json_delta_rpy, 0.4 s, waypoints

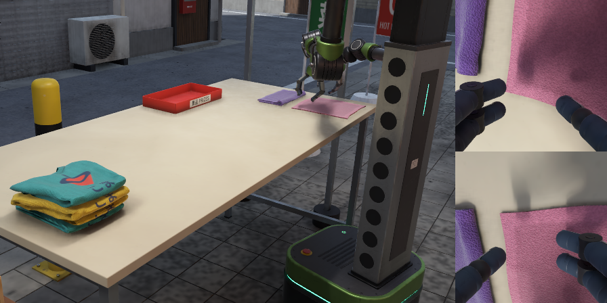R 408 -232 65, 32 7 -94, -91 -25 -33, 45, tips 0 -31 145, 12 31 147, -12 30 147. L 364 -42 65, 32 8 -94, -87 -37 -32, 45, tips 0 31 146, 12 -30 146, -12 -30 147. Base. Camera -968 1703 603, 67 -65 -35, -68 -73 4

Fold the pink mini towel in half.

{"right": {"position": {"x": 1.4, "y": -0.2, "z": -0.3}, "rotation": {"roll": 0.4, "pitch": -0.2, "yaw": 0.0}, "thumb": {"thumb_x": 0.0, "thumb_y": -0.1, "thumb_z": 0.0}, "index": {"index_x": 0.0, "index_y": 0.1, "index_z": -0.1}, "middle": {"middle_x": 0.0, "middle_y": -0.1, "middle_z": -0.1}}, "left": {"position": {"x": 1.4, "y": 0.1, "z": -0.5}, "rotation": {"roll": 0.1, "pitch": 0.0, "yaw": 0.0}, "grip": 0.36, "thumb": {"thumb_x": 0.0, "thumb_y": 0.3, "thumb_z": 0.0}, "index": {"index_x": 0.0, "index_y": -0.2, "index_z": 0.0}, "middle": {"middle_x": 0.0, "middle_y": 0.1, "middle_z": 0.0}}, "base": {"forward": -70.9, "left": -17.9, "turn_left": 0.1}}
